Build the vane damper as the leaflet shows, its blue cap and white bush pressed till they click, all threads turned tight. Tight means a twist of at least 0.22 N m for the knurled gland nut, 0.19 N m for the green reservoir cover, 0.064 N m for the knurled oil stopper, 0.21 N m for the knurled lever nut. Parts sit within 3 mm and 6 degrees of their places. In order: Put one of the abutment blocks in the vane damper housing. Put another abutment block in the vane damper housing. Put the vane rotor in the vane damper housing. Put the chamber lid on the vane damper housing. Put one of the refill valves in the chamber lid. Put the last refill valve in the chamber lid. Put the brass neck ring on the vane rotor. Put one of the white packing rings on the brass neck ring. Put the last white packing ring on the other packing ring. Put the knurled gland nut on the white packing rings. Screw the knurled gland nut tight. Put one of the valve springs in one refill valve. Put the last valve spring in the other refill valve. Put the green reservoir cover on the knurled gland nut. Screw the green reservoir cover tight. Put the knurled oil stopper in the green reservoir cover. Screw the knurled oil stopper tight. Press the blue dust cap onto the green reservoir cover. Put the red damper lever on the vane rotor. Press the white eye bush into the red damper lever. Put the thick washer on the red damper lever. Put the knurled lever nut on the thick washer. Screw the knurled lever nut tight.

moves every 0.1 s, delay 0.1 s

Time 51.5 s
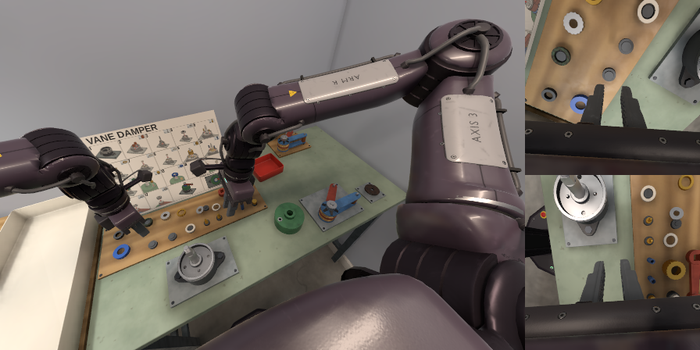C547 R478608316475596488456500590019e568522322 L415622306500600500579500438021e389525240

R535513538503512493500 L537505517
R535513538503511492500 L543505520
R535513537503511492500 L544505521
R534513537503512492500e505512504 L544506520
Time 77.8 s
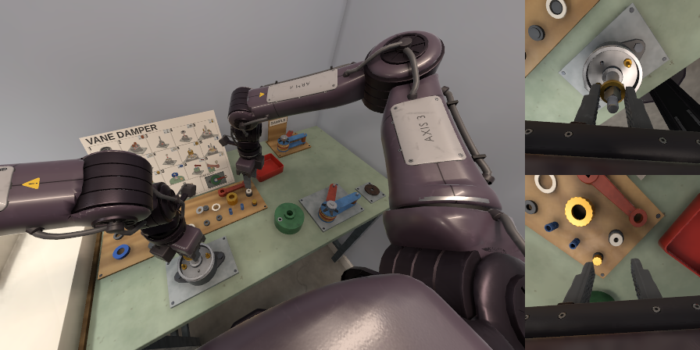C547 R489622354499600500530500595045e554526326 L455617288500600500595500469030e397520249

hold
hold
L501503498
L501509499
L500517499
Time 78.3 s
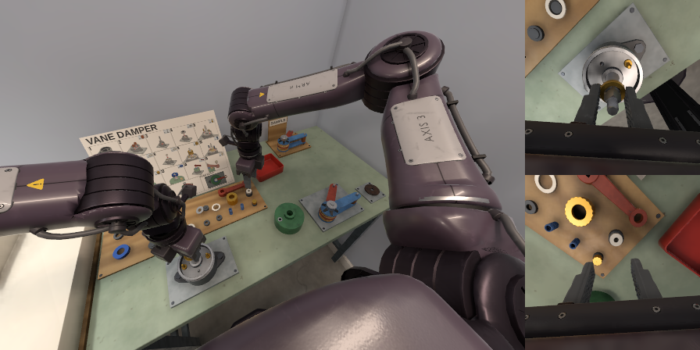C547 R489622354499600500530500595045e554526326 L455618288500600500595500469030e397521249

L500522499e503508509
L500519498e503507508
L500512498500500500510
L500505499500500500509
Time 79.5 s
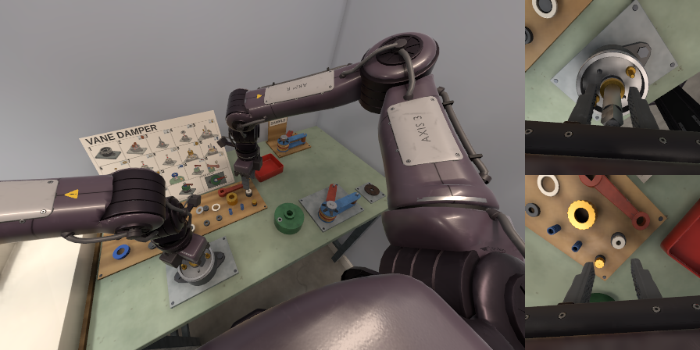C547 R486623353499600500530500595045e552526326 L455626288500600500595500469039e398525253

R459512483e459507501 L499459499
R454514481 L498457499
R453514480 L495460499500500500506
R458516482500500500500 L487471500e498485481
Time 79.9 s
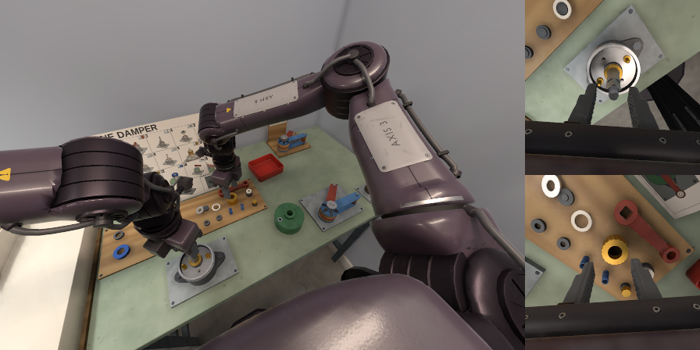C547 R468629346500600500530500595045e538529326 L454609288500600500595500469039e397517246

R466518486 L477484502e497485478
R480517492 L465496504e492494479
R492515496 L457505505e486505481
R499509498 L454512505e484511484
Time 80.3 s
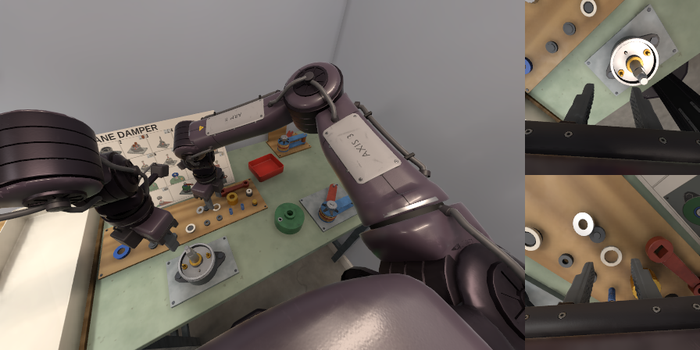C547 R456637341500600500530500595045e523535325 L442603289500600500595500469045e395512236

L454515505e485512487
L455517504e487513490
L455518504e487517492
L455518504
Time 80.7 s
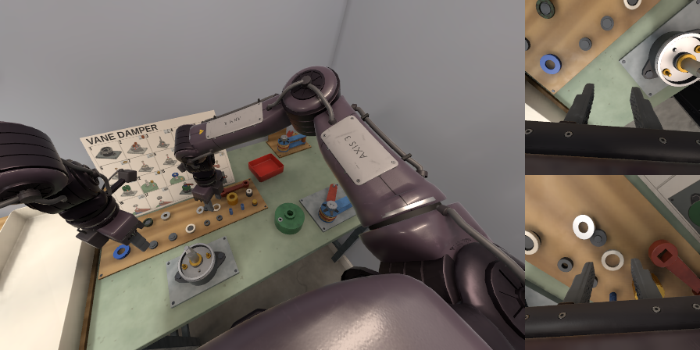C547 R456638340500600500530500595045e522536325 L421611291500600500595500469045e388517229

R501500500 L455517505
L456517505
L460516504
L471511503
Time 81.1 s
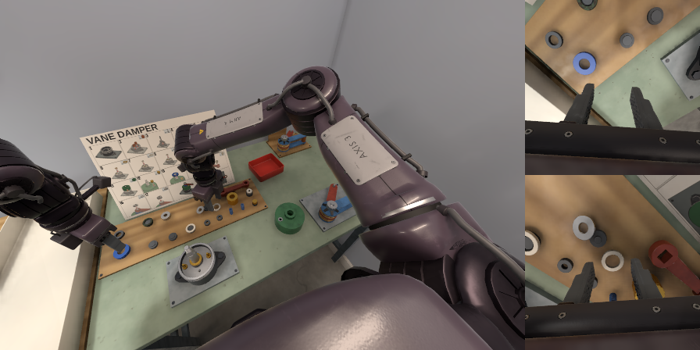C547 R456638341500600500530500595045e523537325 L400619293500600500595500469045e384523225

L482506502
L493502500
hold
hold
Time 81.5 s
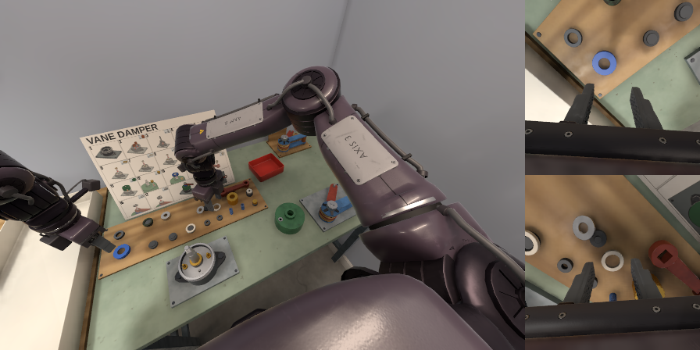C547 R456638340500600500530500595045e523537325 L393622294500600500595500469045e383526224

hold
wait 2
L502499500
L503499500
hold
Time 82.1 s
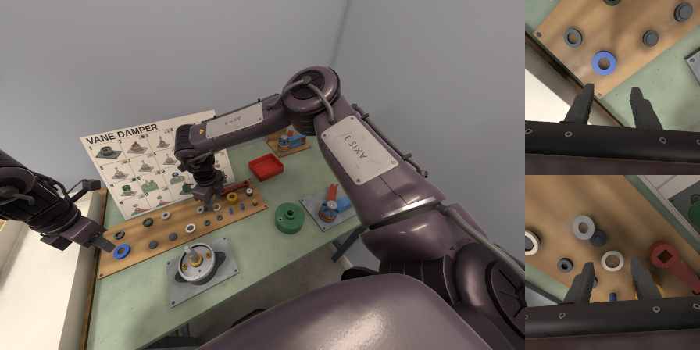C547 R456638341500600500530500595045e523537325 L393621294500600500595500469045e383526225

hold
hold
R502505499
R503511499500501500500
R502513499 L501499500
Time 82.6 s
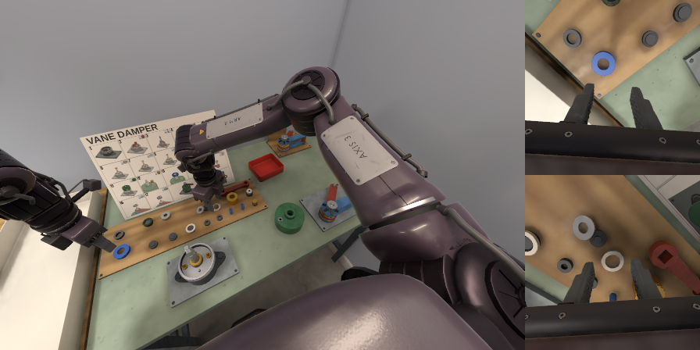C547 R456639341500600500530500595045e523537325 L394621294500600500595500469045e383526225

R501511499500500500500
R501507499
R502502499
hold
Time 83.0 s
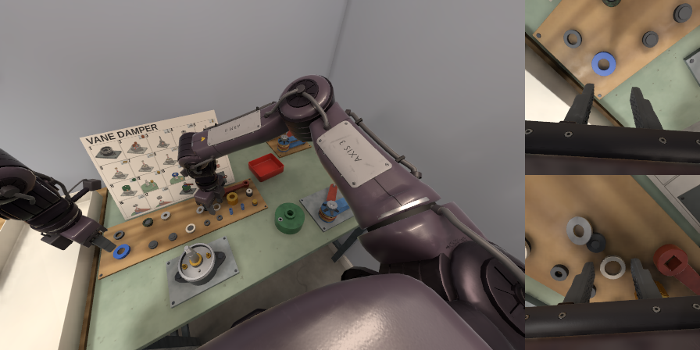C547 R456644340500600500531500595045e522540325 L393621294500600500595500469045e383526225

R502499500500500500460
R501499500500500500460
R501499499500500500460
hold
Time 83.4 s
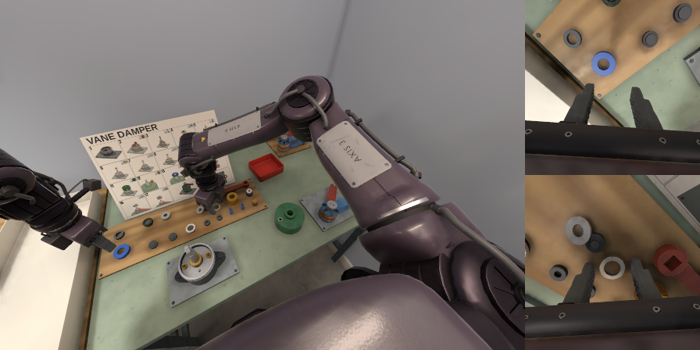C547 R456644340500600500531500595045e521540325 L393621294500600500595500469045e383526225

hold
R502499500500500500464
hold
hold
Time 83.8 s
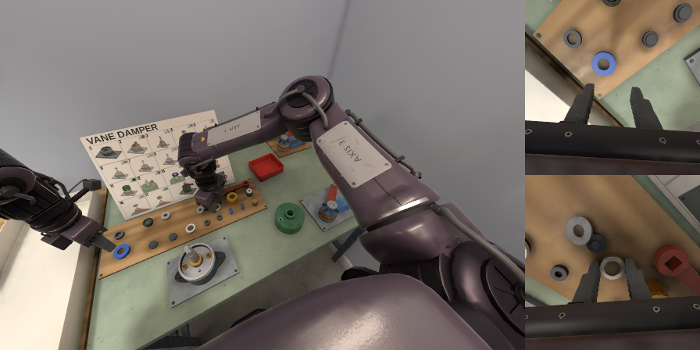C547 R456644340500600500531500595031e522540325 L393621294500600500595500469045e383526225

R501500499
hold
R501498499
R501492499
R502484499
R502474494
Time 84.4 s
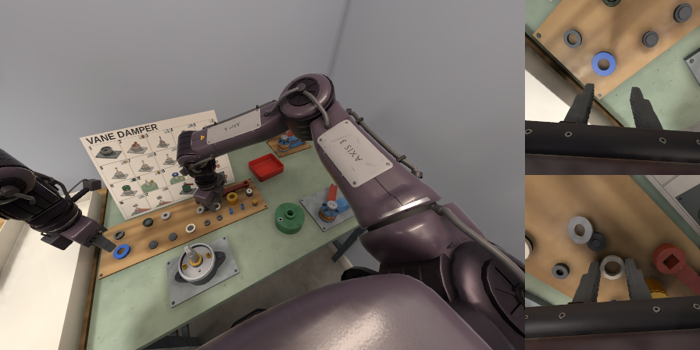C547 R456642340500600500531500595031e522539325 L393621294500600500595500469045e383526225

R501466487
R501464477
R501466467500500500500
R500468462
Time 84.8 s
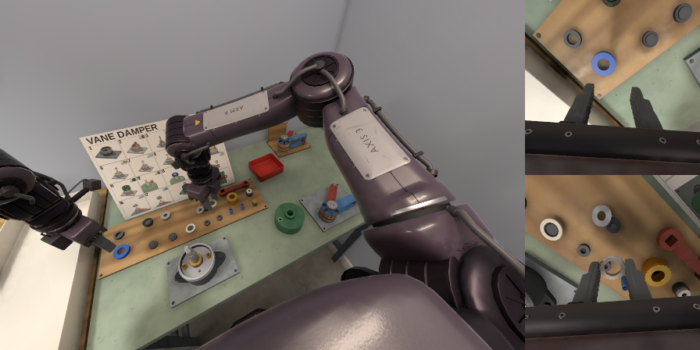C547 R456628333500600500531500595031e525532324 L393621294500600500595500469045e383526225

R500469461e501482493
R500469461e500482492
R500469461e499478488
R500470460e497476485
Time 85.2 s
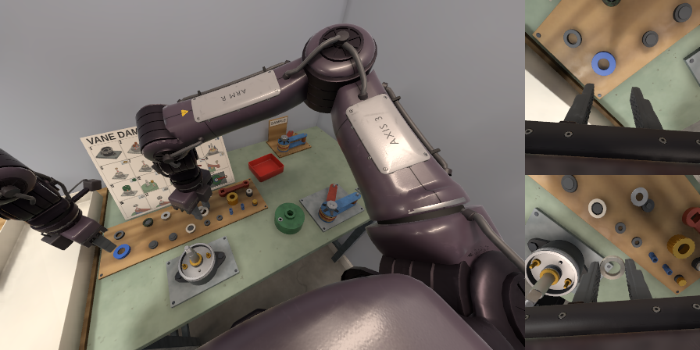C547 R456614316500600500531500595031e527523321 L393622294500600500595500469045e383526225

R500473458e496481487
R500481456e493489491
R500490457e490495493
R500501467
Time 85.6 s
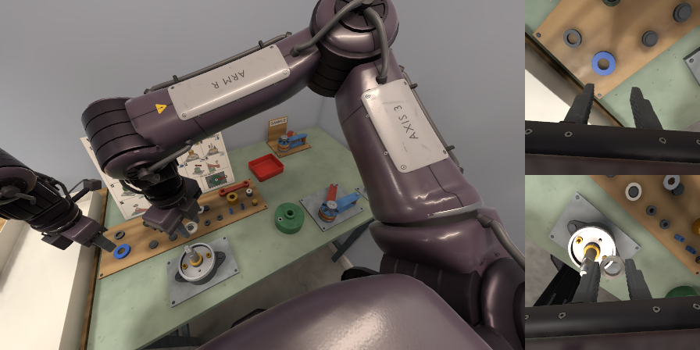C547 R455604297500600500531500595031e526515316 L393622295500600500595500469045e383526225

R501510478
R501514488
R501513495
R502508498
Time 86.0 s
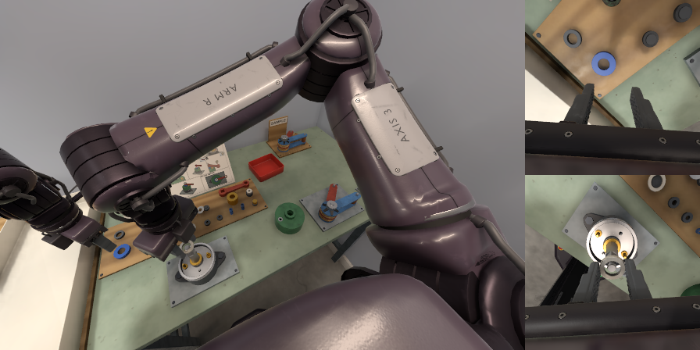C547 R455608289500600500531500595031e522516315 L393622295500600500595500469045e383526225

hold
hold
hold
R501500500
R501502500
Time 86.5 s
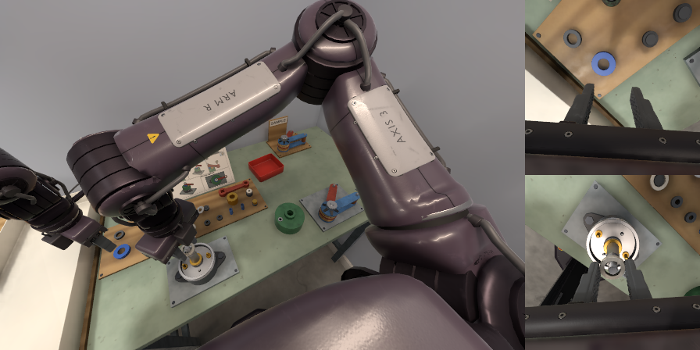C547 R455610288500600500531500595031e521517315 L393622295500600500595500469045e383526225

R501503500
R501504500
R501504499
R502504499
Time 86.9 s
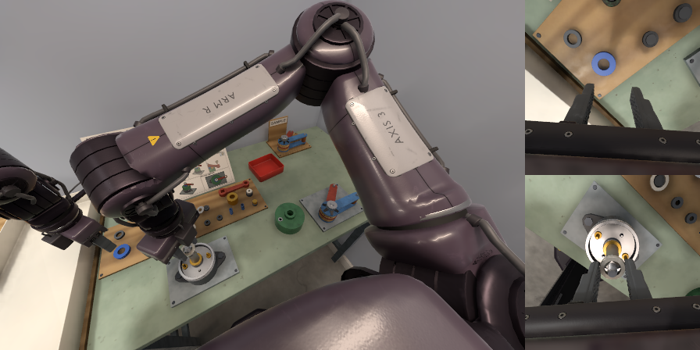C547 R455611289500600500531500595031e521518316 L393622295500600500595500469045e383526225

R502504499
R501505499
R501504499
R501504500
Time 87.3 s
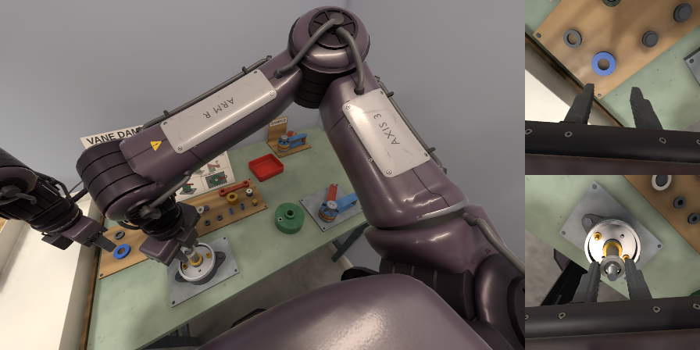C547 R455614289500600500531500595031e520519316 L393622295500600500595500469045e383526225

R502504500
R502504499
R502504499
R502505499
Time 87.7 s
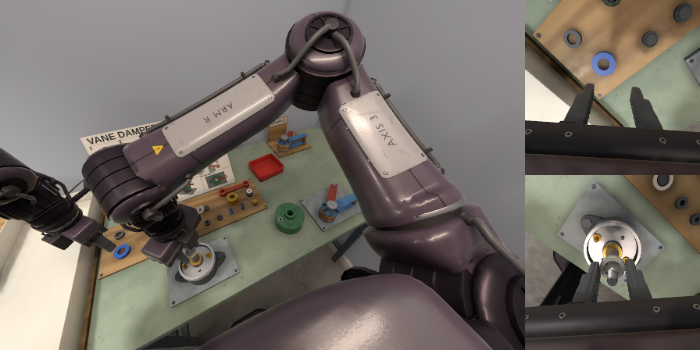C547 R455616289500600500531500595031e520520316 L393622295500600500595500469045e383526225

R501503500
R501501500
hold
hold
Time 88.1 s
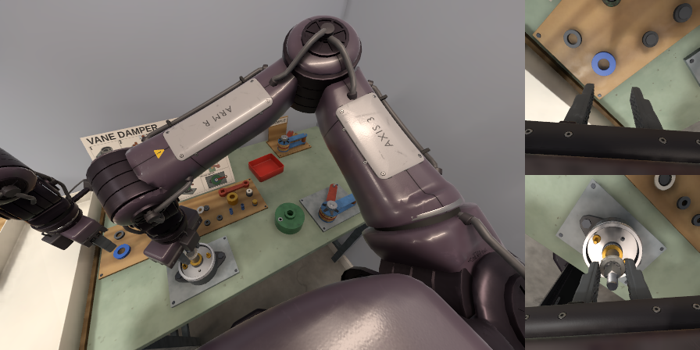C547 R455617289500600500531500595031e519521317 L393622295500600500595500469045e383526225

hold
R501503499
R501508499
R502514500
R502519500
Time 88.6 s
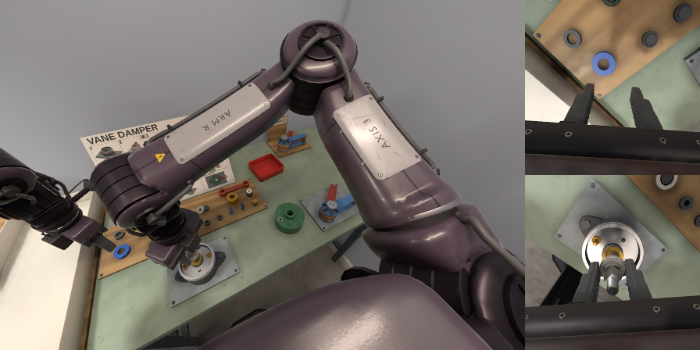C547 R455620289500600500531500595031e518522317 L393622295500600500595500469045e383526225

R501516499
R501510499500500500510
R502505499500500500508
hold
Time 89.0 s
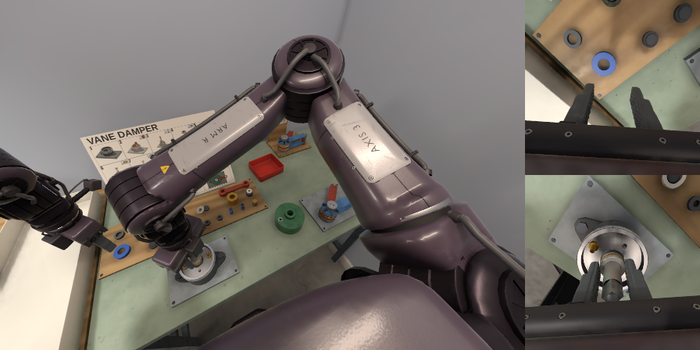C547 R455626289501600500531500595031e516526318 L394622295500600500595500469045e383526225

hold
R501498500
R501491500
R501481499
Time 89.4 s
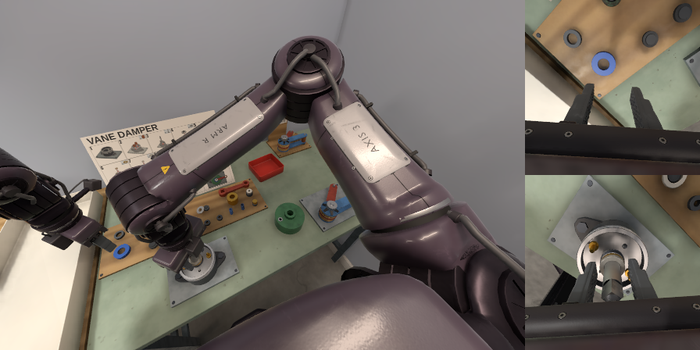C547 R455626289501600500531500595039e516526318 L394622295500600500595500469045e383526225

R502466499
R502456500
R504458504e514478493
R507468510500501500516e516482495 L503499500
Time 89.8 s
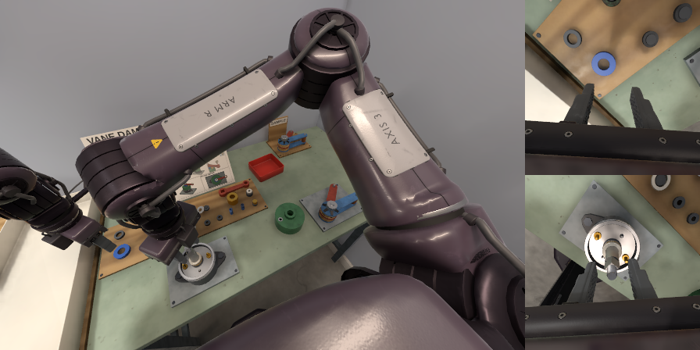C547 R455610289500600500531500595039e521519316 L394622295500600500595500469045e383526225

R513482523500502500500 L507500502
R520495535500502500500 L514502506
R524505542500503500500 L526505513
R526511545500503500500 L536506518
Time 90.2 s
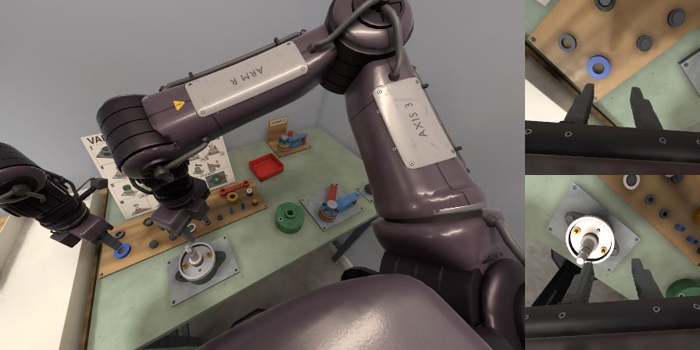C547 R462604301500600500534500594054e531514317 L398622297500600500595500469045e384526228

R527514545500503500500 L541507519e515498532
R526515544501503500500 L543508519
R525515544501503500500 L544508519
R525516544500503500500 L543508519
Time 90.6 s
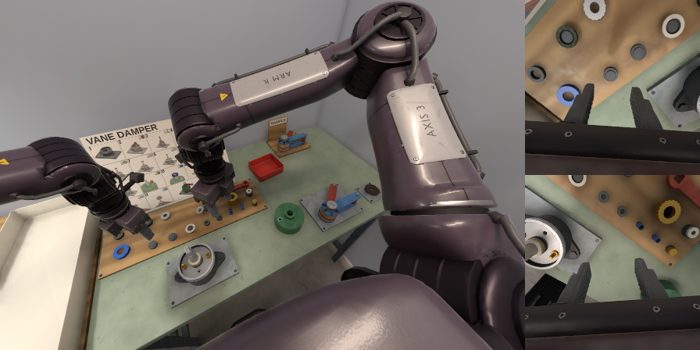C547 R472610321500600500538500592055e542518322 L415626305500600500595500469045e389526240

R525516544500503500500 L543508521
R525516544501503500500e513508504 L541509520
R524515543501503500500 L535511516
R522513540501503500500 L526513511
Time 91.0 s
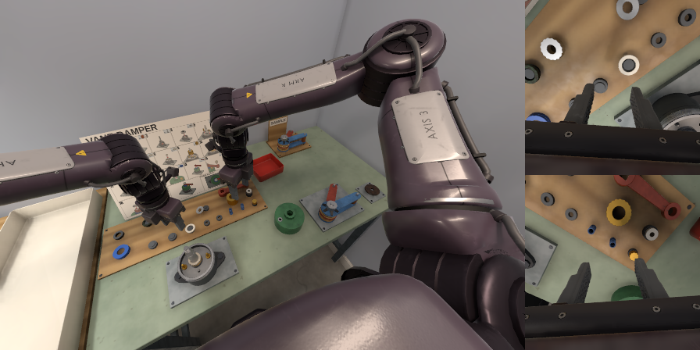C547 R483618341500600500542500591055e550522324 L433630315500600500595500469045e398529254

R517510529501503500500 L515514506
R510506518 L505513501
R504502508 L500507499
hold
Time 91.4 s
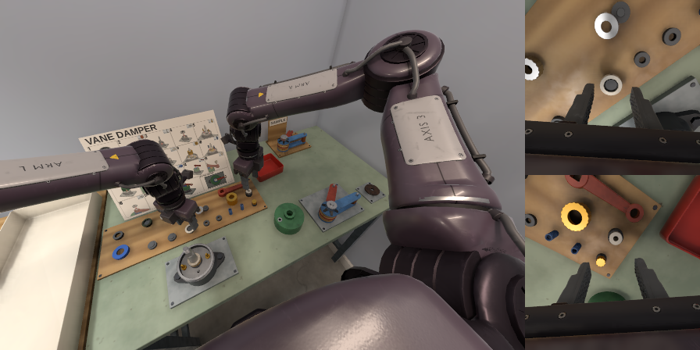C547 R489622353500600500545500589055e553525325 L439636317500600500595500469045e402533261

R500499498500500500500
hold
hold
hold
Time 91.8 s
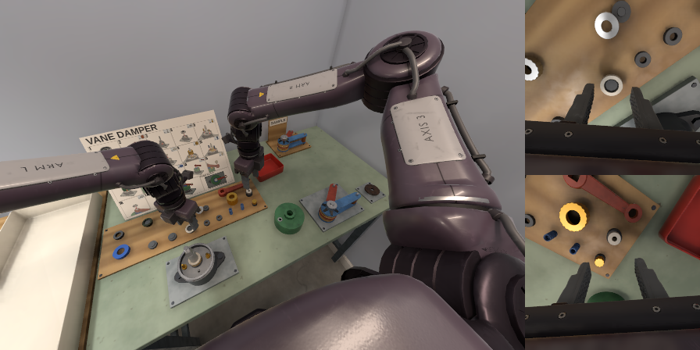C547 R489622354500600500545500589055e554526326 L439636318500600500595500469045e402533261

R498499498 L499500498
R498499497
L499499498
hold
hold
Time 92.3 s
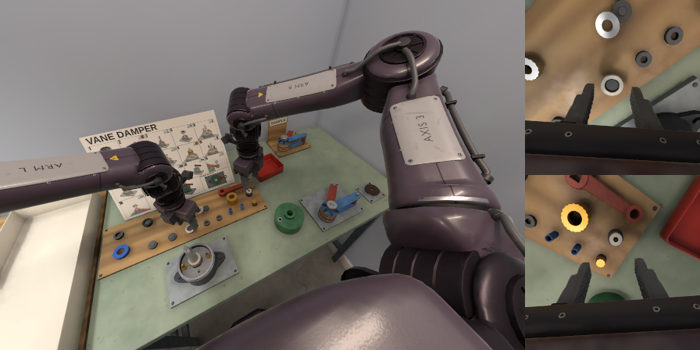C547 R489622353500600500545500589055e553526326 L438636317500600500595500469045e402533261

hold
L500506499
L500511499
L500513499
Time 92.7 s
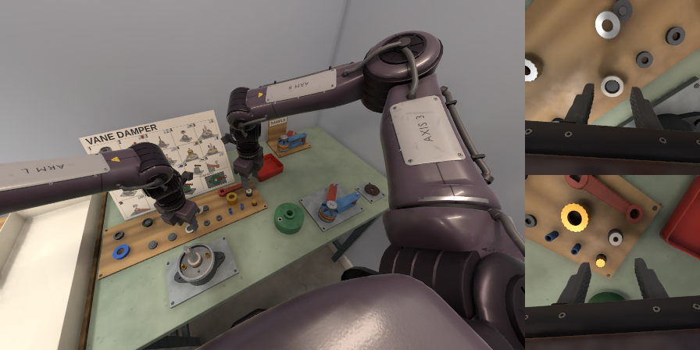C547 R489622353500600500545500589055e553526326 L438638317500600500595500469045e402534261

L500512498
L500507498
hold
hold
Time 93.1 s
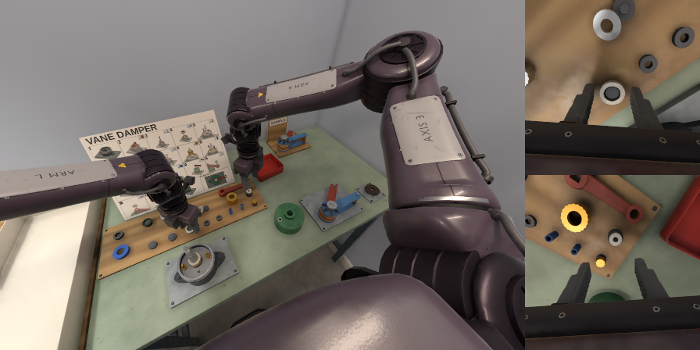C547 R489622353500600500545500589055e553526326 L438642317500600500595500469045e402537262

L500500498500499500460
L500500499500499500460
L500499499500500500460
hold
L500499499500500500463
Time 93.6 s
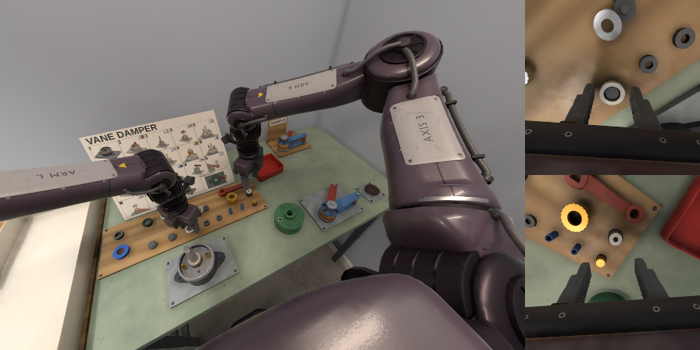C547 R489622353500600500545500589055e553526326 L438643317500600500595500470037e402537262

hold
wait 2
L500498498
L500491498
L500481497
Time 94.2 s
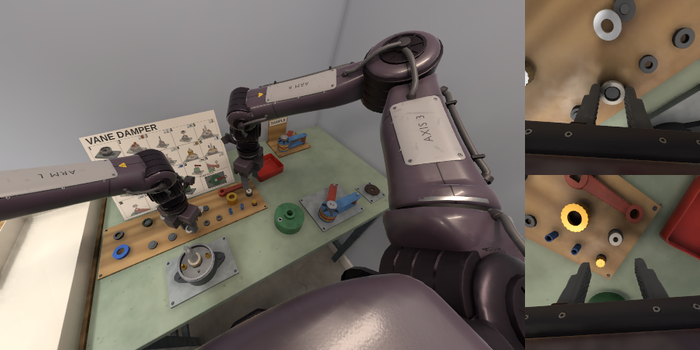C547 R489622353500600500545500589055e553526326 L438642317500600500595500470030e402537262

L503468492e499479491
L508457485
L512453478
L513454474
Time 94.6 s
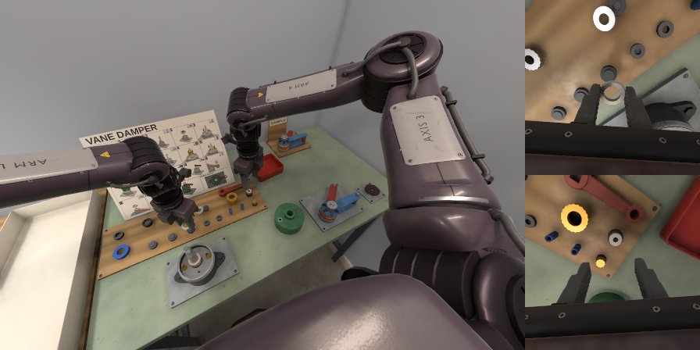C547 R489622353500600500545500589055e553526325 L440629314500600500595500469030e401528258

L514455472
L515457471e501473480
L517467467e504473480
L519479464e501483484
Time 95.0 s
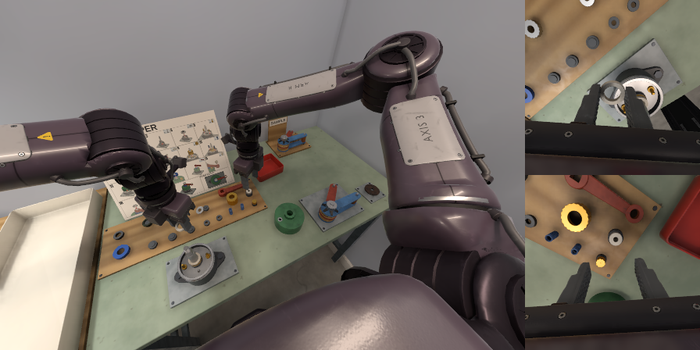C547 R489622353500600500545500589055e553526326 L447609303500600501595500470030e400517249

L517494468
L513507475
L507515485
L503515494
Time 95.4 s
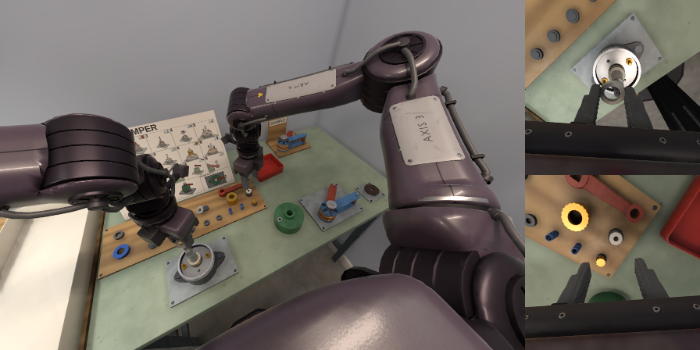C547 R488622354500600500545500589055e553526326 L454606290500600500595500470030e399513244

L502509497
L501503498
hold
hold
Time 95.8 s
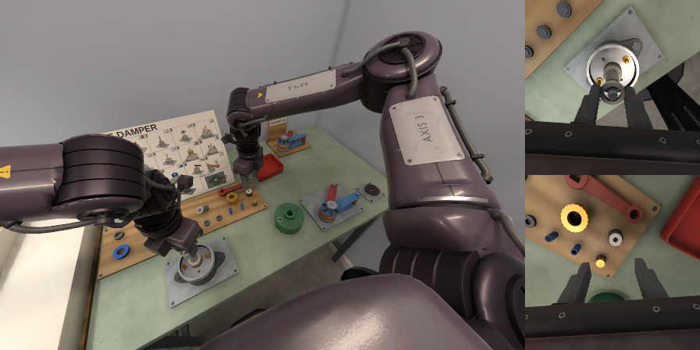C547 R489622353500600500545500589055e553526326 L455610288500600500595500470030e399515246

hold
L500501500
L500502499
L500503499
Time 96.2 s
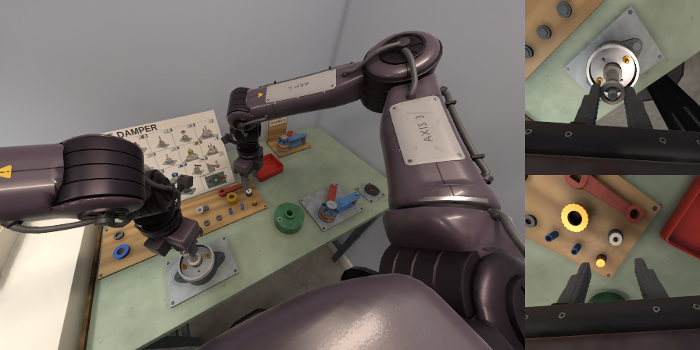C547 R489622353500600500545500589055e553526326 L455610288500600500595500470030e399515246

L500504499
L500504499
L500504499
L500504499
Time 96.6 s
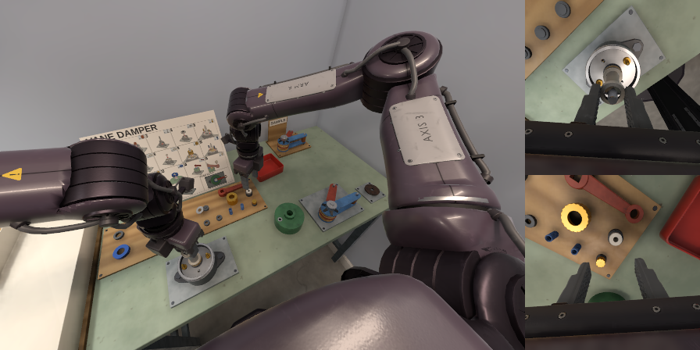C547 R489622353500600500545500589055e553526326 L455612288500600500595500470030e399516247

L500504498
L500504498
L500505499
L501505499
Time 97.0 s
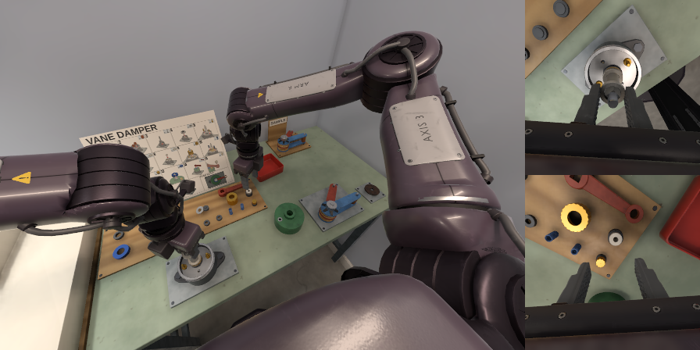C547 R489622353500600500545500589055e553526326 L455614288500600500595500470030e399517247

L501504499
L500504499
L500504499
hold
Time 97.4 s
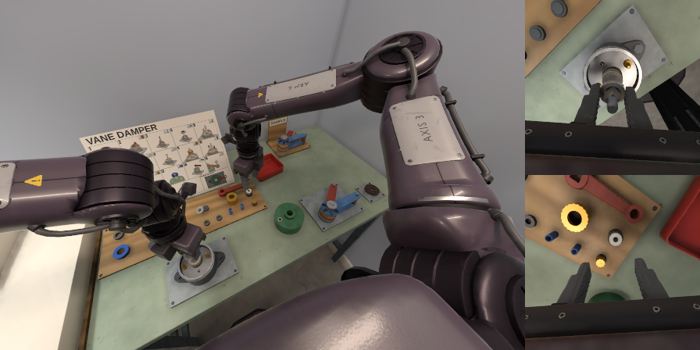C547 R489622353500600500545500589055e553526326 L455617288500600500595500470030e399518249

hold
hold
L500503499
L500507499
L500512499
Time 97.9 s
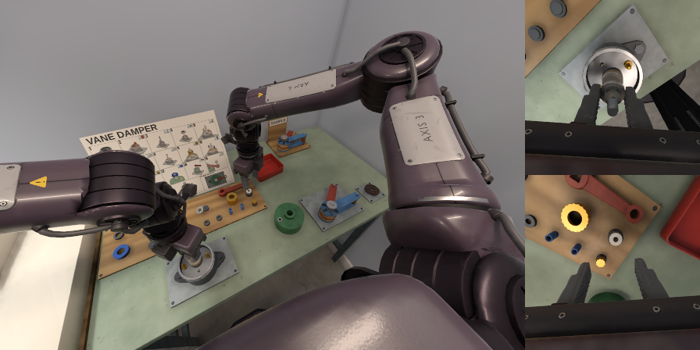C547 R489622353500600500545500589055e553526326 L455618288500600500595500470030e399519249

L500515499
L500513498e502505506
L500509499500500500510
L500504499500500500509
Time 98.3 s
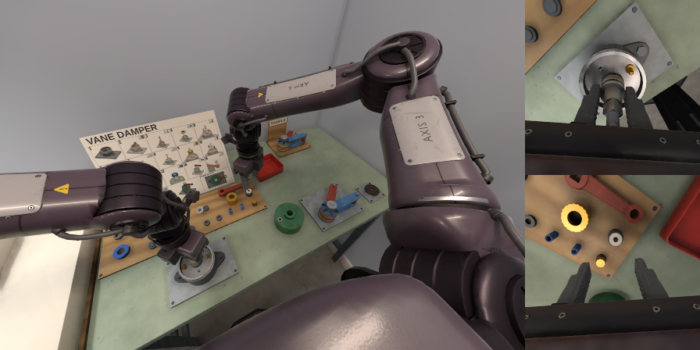C547 R489622353500600500545500589055e553526326 L455624288500600500595500470030e399522252

hold
hold
R499500498 L500498498
R494501497 L500492498
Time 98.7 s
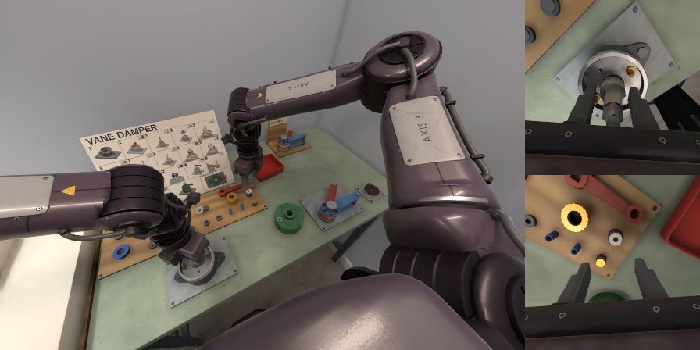C547 R489622353500600500545500589055e553526326 L455625288500600500595500470040e399522252

R486502495 L500483499
R474505492 L500470499
R465508489 L500460499
R467512489 L496460499
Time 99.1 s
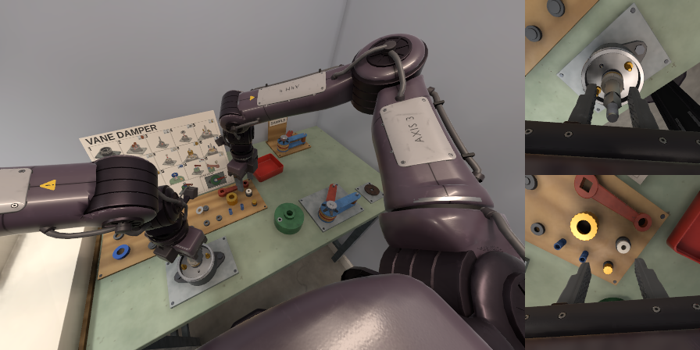C547 R482624352500600500545500589055e547527326 L455618288500600500595500470039e398519249

R474515491 L491466500500500500518e499485482
R485515495 L482478503
R494513498 L471491505
R499507499 L461504505
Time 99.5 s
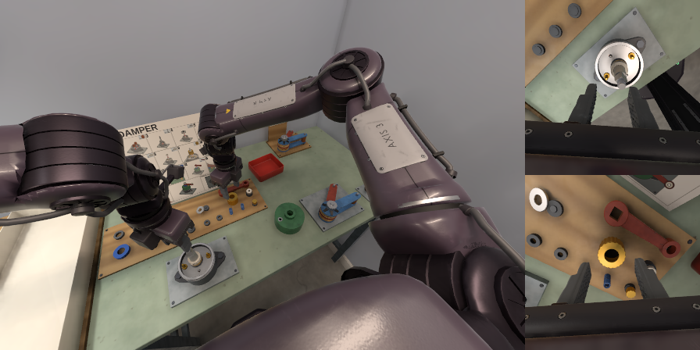C547 R471630348500600500545500589055e537531327 L450603289500600500595500470039e397512241

R500502499 L455513506
L455519506
L457522506
L458524506e489512493
